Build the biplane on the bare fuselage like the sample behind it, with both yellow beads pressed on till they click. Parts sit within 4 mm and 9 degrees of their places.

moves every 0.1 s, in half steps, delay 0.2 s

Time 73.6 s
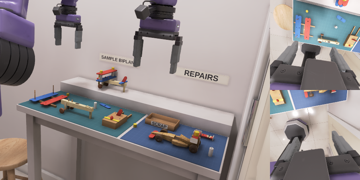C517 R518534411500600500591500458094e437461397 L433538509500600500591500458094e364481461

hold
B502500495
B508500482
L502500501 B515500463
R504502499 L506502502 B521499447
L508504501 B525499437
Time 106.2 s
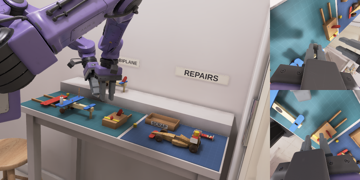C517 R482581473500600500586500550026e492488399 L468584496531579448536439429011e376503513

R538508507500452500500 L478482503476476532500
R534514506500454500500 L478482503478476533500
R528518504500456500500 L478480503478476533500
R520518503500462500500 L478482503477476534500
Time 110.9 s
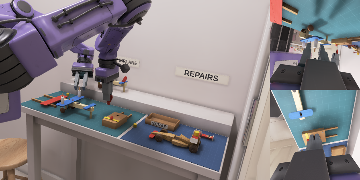C517 R480581475508600505543492590003e496492398 L448582506505561421600498505024e382509513

R434518500506500489500 L451506512542516489534
R464520500 L449512507542516489500
L449514505544518490500
L450516504543518492500
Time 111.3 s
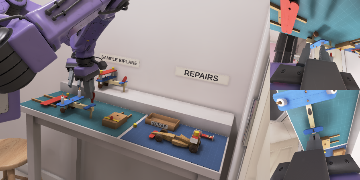C517 R465582476516598509542485589003e486486404 L440582509504577436600492496045e375498512

L451516502543518492500e460444475
L449518499542518494500e465448473
L451518500542520496500e470450470
L453522500544520496500
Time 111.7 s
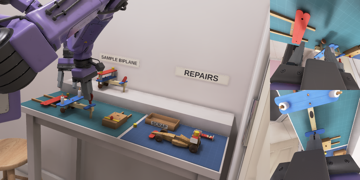C517 R463583476516598509542485589003e485486405 L432585510503590457598489484058e368488508

L455524501543520498500
L460528501540520499500
L464528500538520501500
L474526501532516501500
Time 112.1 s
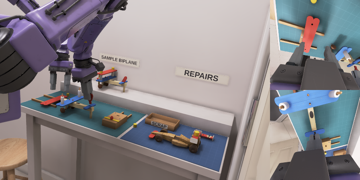C517 R463583476516598509542485589003e485486405 L424589510501598480595493470058e364479503

L482522502523512500500
L491514501515506501500
hold
hold
